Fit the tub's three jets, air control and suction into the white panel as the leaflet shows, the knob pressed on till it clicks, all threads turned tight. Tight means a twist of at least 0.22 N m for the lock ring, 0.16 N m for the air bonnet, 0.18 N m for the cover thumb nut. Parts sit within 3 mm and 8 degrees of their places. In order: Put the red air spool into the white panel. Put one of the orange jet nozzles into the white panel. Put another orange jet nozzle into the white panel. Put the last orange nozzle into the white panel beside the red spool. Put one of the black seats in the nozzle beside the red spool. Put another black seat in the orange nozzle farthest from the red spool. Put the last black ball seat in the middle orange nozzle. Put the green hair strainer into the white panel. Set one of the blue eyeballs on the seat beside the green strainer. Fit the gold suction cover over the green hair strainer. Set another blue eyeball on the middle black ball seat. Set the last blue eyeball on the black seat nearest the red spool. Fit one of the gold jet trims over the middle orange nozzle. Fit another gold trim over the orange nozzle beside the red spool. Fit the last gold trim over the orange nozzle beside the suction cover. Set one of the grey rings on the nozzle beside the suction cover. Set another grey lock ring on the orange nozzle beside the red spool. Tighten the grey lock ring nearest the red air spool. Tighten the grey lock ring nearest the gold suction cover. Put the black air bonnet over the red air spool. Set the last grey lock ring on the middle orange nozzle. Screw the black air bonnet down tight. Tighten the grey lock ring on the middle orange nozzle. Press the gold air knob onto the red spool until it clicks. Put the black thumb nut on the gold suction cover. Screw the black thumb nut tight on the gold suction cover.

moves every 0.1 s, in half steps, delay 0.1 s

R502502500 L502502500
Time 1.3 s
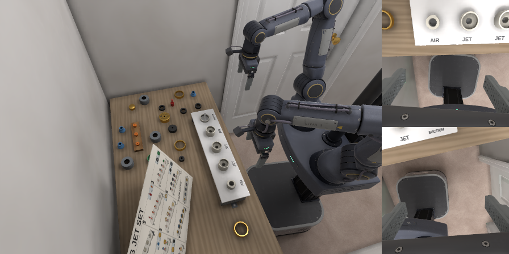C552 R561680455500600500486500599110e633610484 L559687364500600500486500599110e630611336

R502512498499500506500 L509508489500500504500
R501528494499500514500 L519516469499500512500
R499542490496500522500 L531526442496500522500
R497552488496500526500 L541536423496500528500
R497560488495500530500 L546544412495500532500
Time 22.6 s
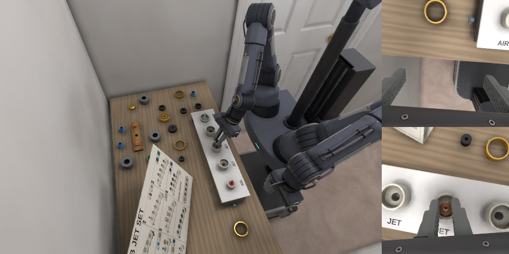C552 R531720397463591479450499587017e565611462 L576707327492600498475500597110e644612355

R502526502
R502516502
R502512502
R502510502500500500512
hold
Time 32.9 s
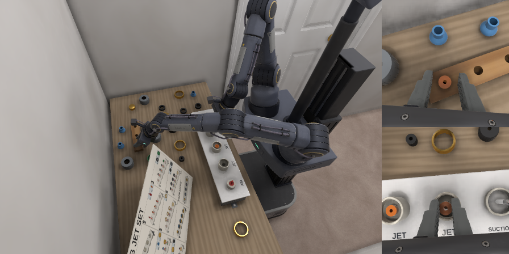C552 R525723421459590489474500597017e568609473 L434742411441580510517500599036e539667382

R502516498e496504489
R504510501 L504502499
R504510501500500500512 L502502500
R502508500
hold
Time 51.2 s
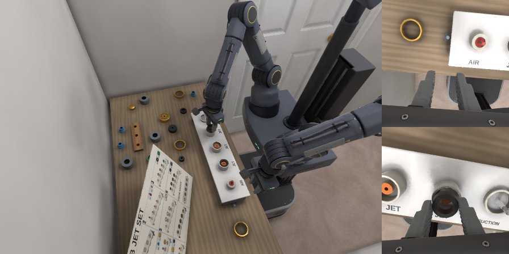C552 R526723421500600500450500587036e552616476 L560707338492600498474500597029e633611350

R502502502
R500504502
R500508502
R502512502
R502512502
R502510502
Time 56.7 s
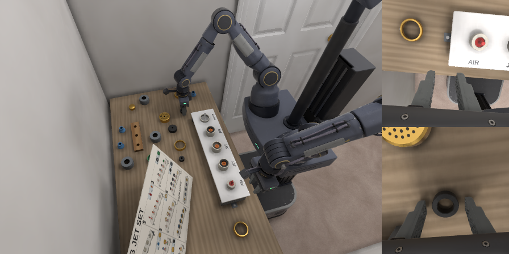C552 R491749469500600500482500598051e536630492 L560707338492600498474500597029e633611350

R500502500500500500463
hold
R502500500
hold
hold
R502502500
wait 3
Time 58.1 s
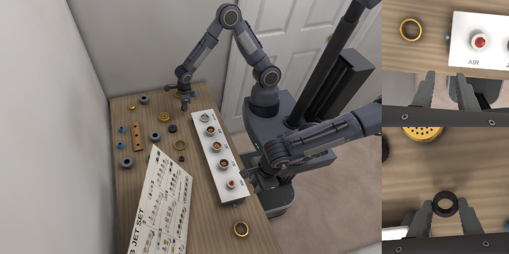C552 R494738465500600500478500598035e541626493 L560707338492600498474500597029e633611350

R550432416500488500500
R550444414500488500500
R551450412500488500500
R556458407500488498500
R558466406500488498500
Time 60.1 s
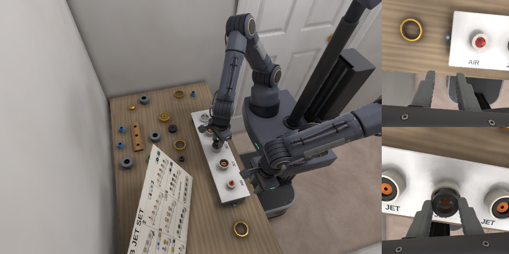C552 R532724398500600500450500587035e548620460 L560707338492600498474500597029e633611350

R501510504
R501510504
R502512502
R502512500
R502510500
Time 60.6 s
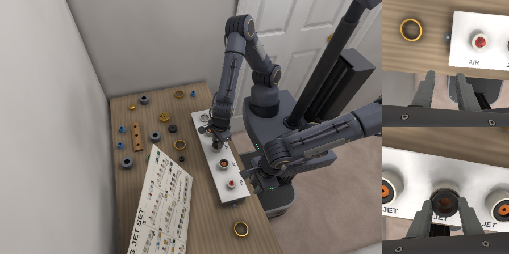C552 R532726398500600500450500587035e548621459 L560707338492600498474500597029e632611350

R502510502500500500511
hold
hold
R502502502
hold
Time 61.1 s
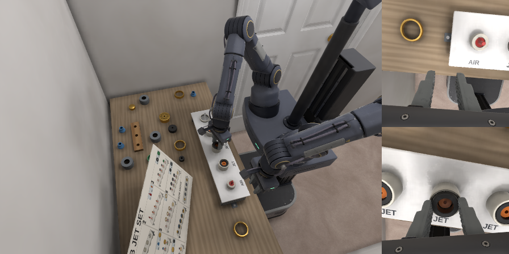C552 R532727398501600500450500587035e547621458 L560707338492600498474500597029e632611350

hold
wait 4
R501502504
hold
hold
hold
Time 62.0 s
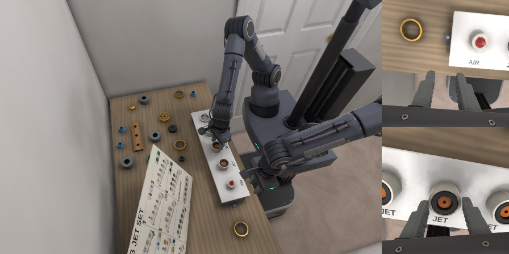C552 R532728398500600500450500587046e547621458 L560707338492600498474500597029e632611350

R500482510500502500491 L486506520500502502529
R498466522500504500500 L469514543500504502500
R487462554500508500500 L450522565499508504500
R478472585500510500500 L437526579499508506500
R474480607500514500500 L429528588499508506500
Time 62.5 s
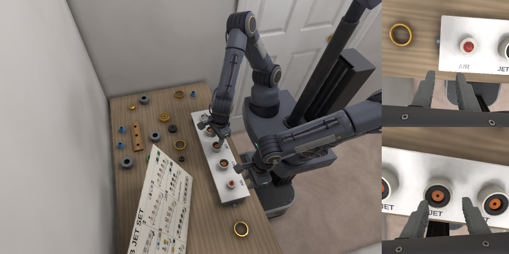C552 R531722403500600500453500588043e550618464 L554709345490600498477500597029e626609351

R473486611500514500500 L429528588499508506500
R473490611500514500500 L429528588498510508500
R474492609500514500500 L428528583500508508500
R475498611502514500500 L423528578500508508500
R473502613502514500500 L415530575500508508500
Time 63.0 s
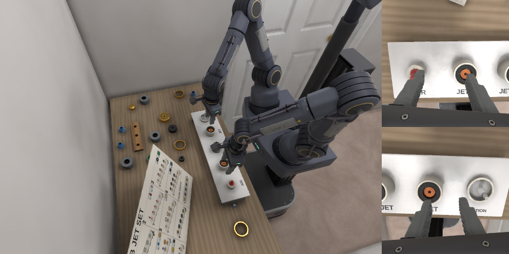C552 R524718431500600499464501593037e557613484 L536716367485599497484500599058e603608361

R473510613502514500500 L409532567501510506500
R474516607500514500500 L406530558501510506500
R474524607500514500500 L400530549500508508500
R474530607502514500500 L395530542500508508500
R474536607502514500500 L392530531498508508500
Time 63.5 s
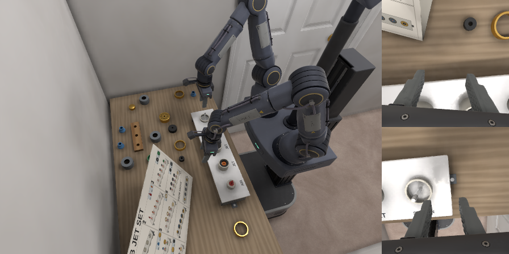C552 R517720456500600499475501597037e564613496 L515723382481598498492500600058e581614373

R474540605502514500500 L389530522498510508500
R475544601502514500500 L391528514500508508500
R475546601502514500500 L388528508501508506500
R476546597500514502500 L389528504501508506500
R479546594500514502500 L389528502500510508500
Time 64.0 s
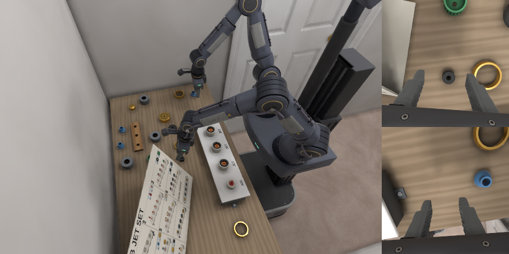C552 R509731486501600500488500599037e560616501 L484732390475597500499500600058e561629378

R483544572502510500500 L391528502500508508500
R490538549502506500500 L396528501500508508500
R496522522 L418530502501506506500
L449528500501504504500
L476516497
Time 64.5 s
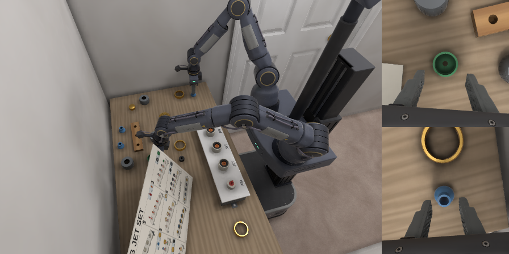C552 R505741502500600500496500600037e553621505 L457739391471596502507500600058e545650379

hold
L500500498
L502502498500500502500
R502502498
hold
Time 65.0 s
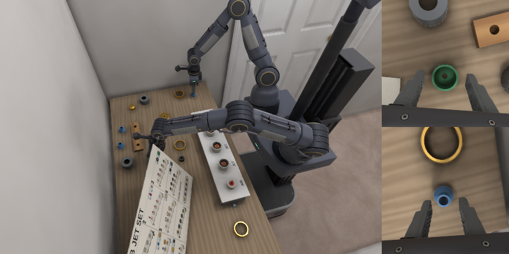C552 R505741502500600500496500600037e553621505 L454742391470595502507500600058e543654379

hold
hold
R503500496 L503498496
hold
R503500496 L503500496
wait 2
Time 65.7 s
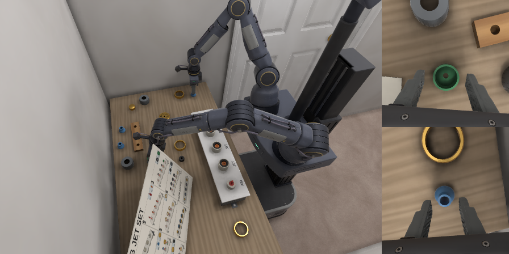C552 R505741502500600500496500600037e553621505 L454741391469595502507500600058e543654379

hold
L504508501
L506516501
L506524501
L504524501500500500460
L502518498500500500460
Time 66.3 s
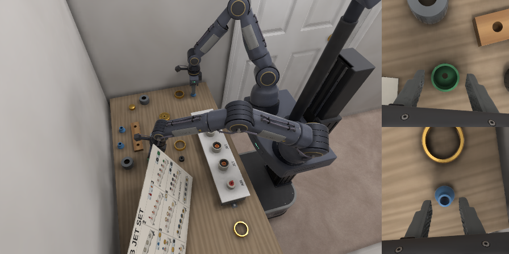C552 R505741502500600500496500600037e553621505 L455745391469595502507500600058e543655379

L500508498500500500460
hold
hold
L502500498500500500460
L502500498500500500490
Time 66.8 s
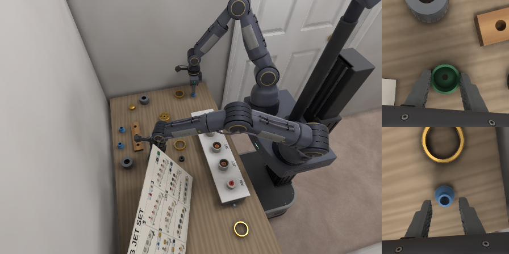C552 R505741502500600500496500600037e553621505 L454746391470595502507500600040e542656379

L502500498500500500490
L502500500500500500490
hold
hold
hold
L507480506502502502500
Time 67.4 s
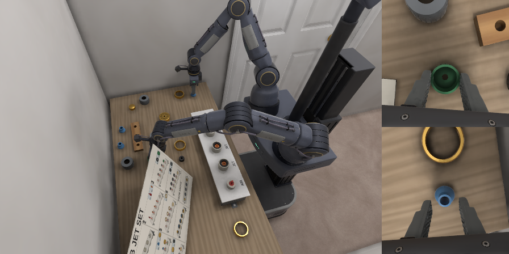C552 R505741502500600500496500600037e553621505 L454746391470595502507500600040e542656379

L515458515502506502500
R502500498 L530442543500510500500
L546440566498514498500
L559446581500516500500
L568454579500516500500
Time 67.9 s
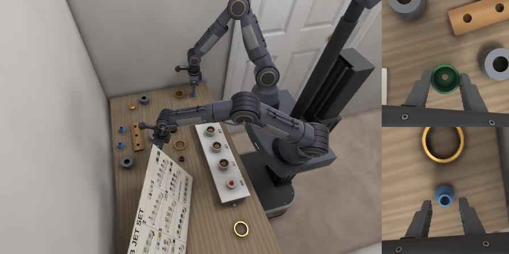C552 R505741502500600500496500600037e553621505 L461734402470595504515500599040e547647382

L575462572500516500500
L584464570500518498500
L590468567500518498500
L593472564500516498500
L594476560500516500500
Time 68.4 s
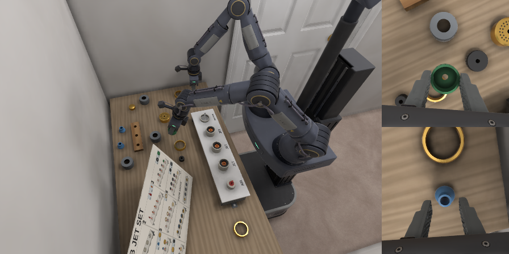C552 R505741502500600500496500600037e553621505 L481725420471595509530500595040e559631387

L596476558500516500500
L598476559500518500500
L597478556500516498500
L597480556500516498500
L595484556500516498500
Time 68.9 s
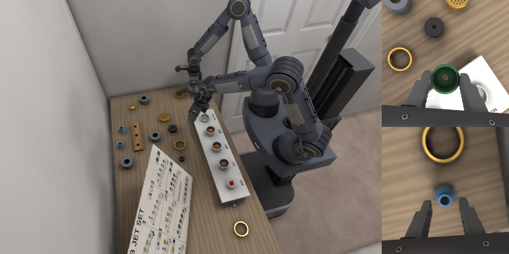C552 R505741502500600500496500600037e553621504 L503719434472595513542500591040e573620390

L575494544500512500500
L553504529500508500500
L528508514
hold
hold
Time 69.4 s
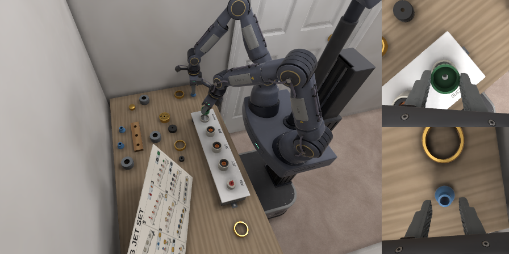C552 R505741502500600500496500600037e553621504 L519718444474595515550500586040e581615393

hold
R502508498 L502506498
R502516498 L502510498
R502524498 L500512498
R502524498500500500463 L500510498
